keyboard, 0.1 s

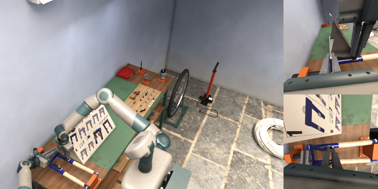R -415 1438 976, 0 100 0, 77 0 -64, 9. L -508 1438 1020, 42 42 80, 89 0 -46, 9. Base. Camera 1568, 4 66 75, 100 -6 0

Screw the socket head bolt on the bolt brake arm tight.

R> z15 L> x9
